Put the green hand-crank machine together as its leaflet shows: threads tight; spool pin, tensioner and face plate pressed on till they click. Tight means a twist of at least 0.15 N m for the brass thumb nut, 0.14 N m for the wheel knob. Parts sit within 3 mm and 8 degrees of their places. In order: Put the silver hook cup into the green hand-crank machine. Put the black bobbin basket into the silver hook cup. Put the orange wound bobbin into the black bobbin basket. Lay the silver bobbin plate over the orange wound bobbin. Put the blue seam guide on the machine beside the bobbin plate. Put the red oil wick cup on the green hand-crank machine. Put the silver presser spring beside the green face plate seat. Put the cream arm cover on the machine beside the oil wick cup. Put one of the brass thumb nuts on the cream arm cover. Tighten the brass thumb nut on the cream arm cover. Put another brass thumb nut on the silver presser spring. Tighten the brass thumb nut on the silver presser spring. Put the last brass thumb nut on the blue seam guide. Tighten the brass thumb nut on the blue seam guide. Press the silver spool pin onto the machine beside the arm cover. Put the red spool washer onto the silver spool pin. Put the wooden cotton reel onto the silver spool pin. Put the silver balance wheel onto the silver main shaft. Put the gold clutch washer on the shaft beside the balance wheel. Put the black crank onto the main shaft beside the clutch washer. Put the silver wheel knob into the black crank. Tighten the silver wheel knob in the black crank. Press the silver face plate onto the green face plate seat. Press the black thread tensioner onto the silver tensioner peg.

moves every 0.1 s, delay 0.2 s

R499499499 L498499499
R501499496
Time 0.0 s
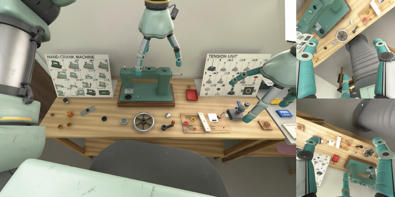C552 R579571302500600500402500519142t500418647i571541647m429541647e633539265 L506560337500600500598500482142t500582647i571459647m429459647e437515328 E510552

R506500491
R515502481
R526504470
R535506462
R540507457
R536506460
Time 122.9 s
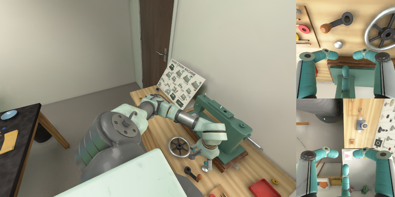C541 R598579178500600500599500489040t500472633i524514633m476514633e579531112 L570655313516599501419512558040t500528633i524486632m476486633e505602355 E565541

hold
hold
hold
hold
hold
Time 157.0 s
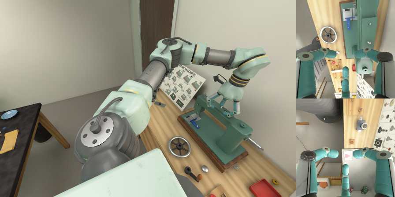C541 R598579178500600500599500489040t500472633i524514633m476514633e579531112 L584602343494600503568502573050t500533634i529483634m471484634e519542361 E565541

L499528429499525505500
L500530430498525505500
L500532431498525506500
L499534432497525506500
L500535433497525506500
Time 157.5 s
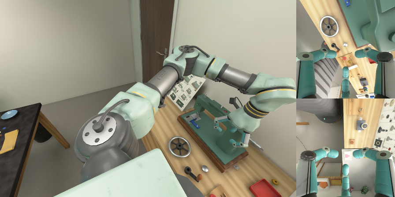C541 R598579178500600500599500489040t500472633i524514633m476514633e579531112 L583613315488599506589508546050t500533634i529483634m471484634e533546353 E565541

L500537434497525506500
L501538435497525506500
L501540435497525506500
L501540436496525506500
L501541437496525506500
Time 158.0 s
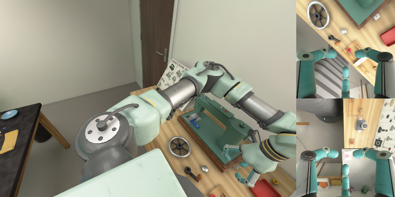C541 R598579178500600500599500489040t500472633i524514633m476514633e579531112 L583627289482598508598517513050t500533634i529483634m471484634e550555338 E565541

L502542438495524506500
L502543438495524506500
L503544439495523505500
L503543443496521505500
L502542450496518504500
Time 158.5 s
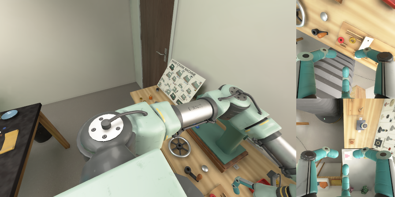C541 R598579179500600500599500489040t500472633i524514633m476514633e579531112 L584644265476596510594526480050t500533634i529483634m471484634e563566316 E565541

L501536463497513503500
L499529477498509502500
L498520490
hold
L498505500
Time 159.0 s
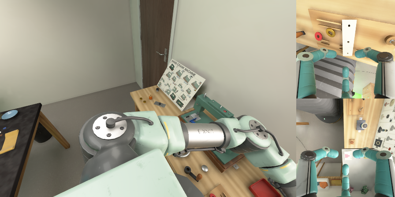C541 R598579179500600500599500489040t500472633i524514633m476514633e579531113 L585659247472595512585531458050t500533634i529483634m471484634e567577296 E565541

hold
hold
hold
hold
hold
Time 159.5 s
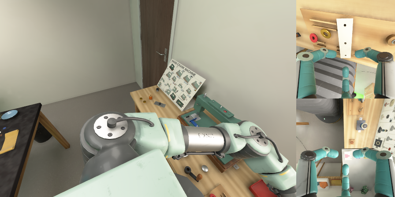C541 R598579179500600500599500489040t500472633i524514633m476514633e579531112 L585663246472595512584531456050t500533634i529483634m471484634e566579294 E565541

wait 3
L499498502
hold
hold
L498499501
hold
hold
L498503501
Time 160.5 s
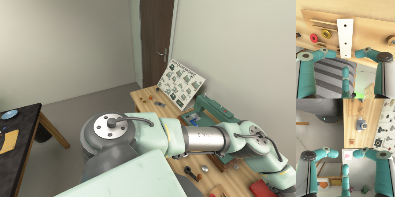C541 R598579179500600500599500489040t500472633i524514633m476514633e579531113 L585663246472595512584530456050t500533634i529483634m471484634e566579294 E565541

L497508502501499499500
L495516504
L494522505502499499500
L494523506501499500500
L495521505t500495498i497502498m503502498
L496515504t500494498i496502498m504502498
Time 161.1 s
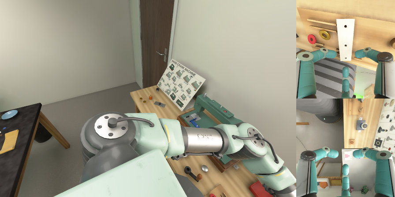C541 R598579179500600500599500489040t500472633i524514633m476514633e579531113 L584667247472595513585530457050t500533634i529483634m471484634e566582294 E565541

L497509503t500496499m504502499
L498504502i495503500m505503500
hold
Lt500496501i500501500m503502500
L498501501t500496499i496503497m503502498
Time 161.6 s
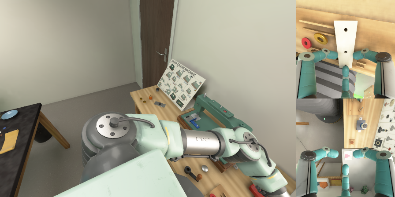C541 R598579179500600500599500489040t500472633i524514633m476514633e579531113 L583673248472595513585531458040t500528632i525485633m476486633e564586294 E565541

Lt500493498i492506495m506504496
L498501501t500493497i489507493m509505494
hold
Lt500496500i490507495m505503498
Li494505497m502501500
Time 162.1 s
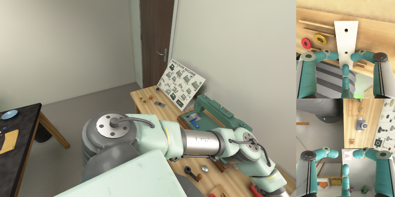C541 R598579179500600500599500489040t500472633i524514633m476514633e579531113 L583673248472595513585531458026t500520629i521487632m484491629e564586294 E565541

Lt500500502i497504499m499499502
Lt500501503i499503500m497498503
Lt500503503i500502500m496498503
Lt500504503i501501501m496498503
Li502501501m497498502
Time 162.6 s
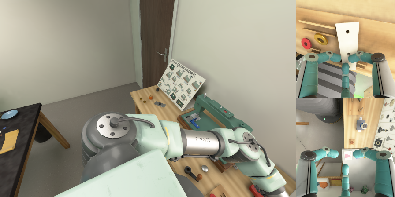C541 R598579179500600500599500489040t500472633i524514633m476514633e579531112 L583673248472595513585531458018t500516629i516489631m487492629e564586294 E565541

Lt500504503
Lt500502503i500501501m500500501
hold
hold
hold
Li500501499m499500500
hold
hold
L499499500t500503503i500501500
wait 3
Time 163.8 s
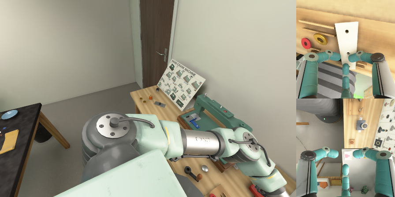C541 R598579179500600500599500489040t500472633i524514633m476514633e579531113 L583673248472595513585531458022t500516630i519489633m482490632e564586294 E565541

Lt500503502m500499500
Lt500508503i503499500m496497501
Lt500514504i508496501m491495502
Lt500516504i510495502m489494502
L498500501t500515504
Lt500514505
Lt500513505
